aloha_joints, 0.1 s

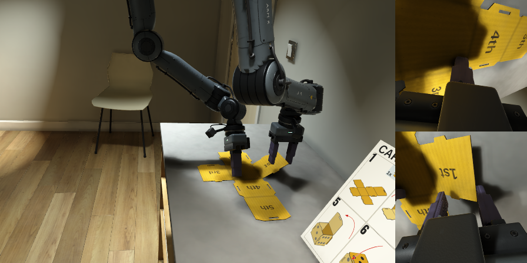R joints 0 13 -16 82 -55 -73 2, 355 -185 62, -3 1 -100, 92 -38 -4, 51. L joints -1 -6 -35 60 -39 -50 45, 223 -126 16, -20 -46 -86, -33 -80 50, 0. Torso joints 767. Base. Camera -454 -817 551, 55 74 -39, 82 -57 7
[-0.013, -0.110, -0.603, 1.048, -0.679, -0.869, 0.777, 0.00, -0.001, 0.227, -0.271, 1.432, -0.965, -1.275, 0.037, 0.54, 0.767, 0.000, 0.000, 0.000]

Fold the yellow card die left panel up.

[-0.012, -0.110, -0.607, 1.041, -0.669, -0.863, 0.773, 0.00, -0.052, 0.180, -0.197, 1.512, -1.063, -1.351, 0.073, 0.53, 0.767, 0.000, 0.000, 0.000]
